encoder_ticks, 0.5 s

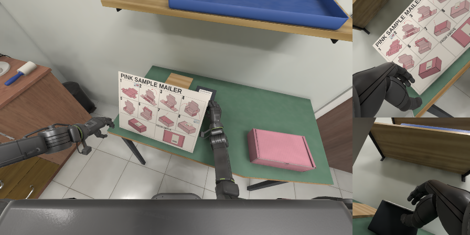R joints 2 -8 9 77 141 -28 -132, 581 -160 860, 87 28 -41, 46 -18 87, 30, tips 13 18 104, 18 60 105, 3 61 105, -11 60 102, -23 63 92. L joints 55 89 -94 126 16 -20 59, 407 301 906, 18 -7 -98, -89 42 -19, 34, tips 13 -16 104, 18 -63 105, 3 -63 105, -10 -63 102, -23 -65 92. Torso joints 781. Base. Head 0 56. Camera 123 2 1438, 56 0 -83, 0 -100 0
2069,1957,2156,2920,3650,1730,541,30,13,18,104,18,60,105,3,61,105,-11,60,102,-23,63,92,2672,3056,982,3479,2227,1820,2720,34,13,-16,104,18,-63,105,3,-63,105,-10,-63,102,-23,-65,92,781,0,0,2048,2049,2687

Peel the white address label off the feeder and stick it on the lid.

2122,1965,2121,2851,3743,1741,451,15,13,25,104,18,51,105,3,51,105,-11,49,102,-23,54,92,2673,3058,983,3481,2229,1819,2718,34,13,-16,104,18,-63,105,3,-63,105,-10,-63,102,-23,-65,92,780,0,0,2048,2048,2687
